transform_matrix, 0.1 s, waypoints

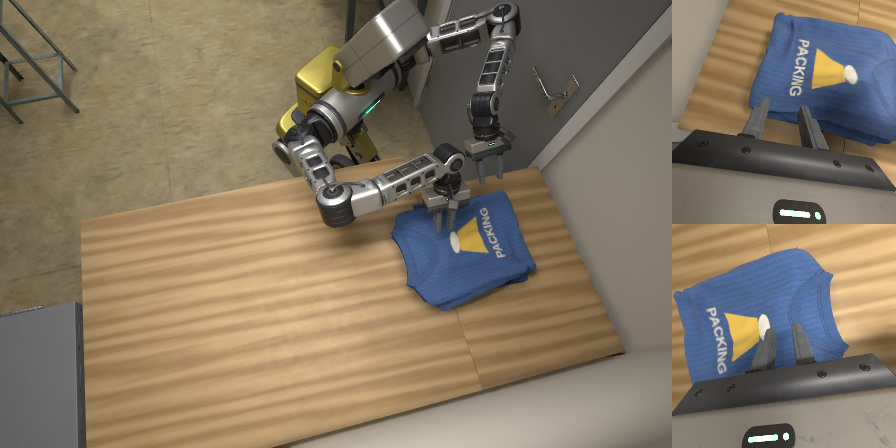R 491 -147 157, 41 -27 -87, -57 -82 -2, 23. L 500 65 154, 61 -28 -74, -53 -84 -11, 41. Base. Camera 537 -679 1223, -23 30 -93, 75 66 3
right matrix: 0.710 -0.570 0.413 0.491 -0.502 -0.821 -0.271 -0.147 0.494 -0.015 -0.869 0.157; gripper: 0.023
left matrix: 0.592 -0.528 0.609 0.500 -0.459 -0.842 -0.284 0.065 0.663 -0.112 -0.741 0.154; gripper: 0.041
base: 0.000 0.000 0.000

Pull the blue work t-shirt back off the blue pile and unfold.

right matrix: 0.712 -0.569 0.412 0.514 -0.495 -0.822 -0.281 -0.186 0.498 -0.004 -0.867 0.149; gripper: 0.028
left matrix: 0.579 -0.526 0.622 0.476 -0.474 -0.839 -0.268 0.027 0.663 -0.139 -0.735 0.150; gripper: 0.044
